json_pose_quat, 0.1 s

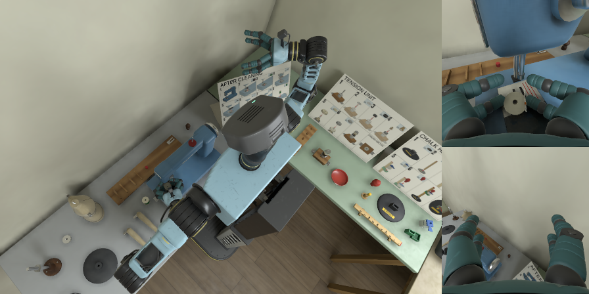R 304 -266 619, 78 56 -28, 61 -79 10, 112, tips 19 -66 131, 19 66 131, -19 66 131, -19 -66 131. L 306 154 73, 88 -33 -35, -36 -93 -1, 29, tips 19 23 109, 19 -22 109, -19 -23 109, -19 23 109. Base. Camera -2 308 1290, 18 -35 -92, -73 -68 12
{"right": {"position": [0.304, -0.266, 0.619], "rotation": [0.156, -0.748, -0.284, -0.579], "gripper": 0.112, "thumb": [0.019, -0.066, 0.131], "index": [0.019, 0.066, 0.131], "middle": [-0.019, 0.066, 0.131], "ring": [-0.019, -0.066, 0.131]}, "left": {"position": [0.306, 0.154, 0.073], "rotation": [0.099, 0.809, -0.151, 0.559], "gripper": 0.029, "thumb": [0.019, 0.023, 0.109], "index": [0.019, -0.022, 0.109], "middle": [-0.019, -0.023, 0.109], "ring": [-0.019, 0.023, 0.109]}, "base": [0.000, 0.000, 0.000]}

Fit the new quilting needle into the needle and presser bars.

{"right": {"position": [0.303, -0.265, 0.619]}, "left": {"position": [0.299, 0.156, 0.072], "rotation": [0.089, 0.812, -0.137, 0.561], "middle": [-0.019, -0.019, 0.108], "ring": [-0.019, 0.020, 0.107]}}
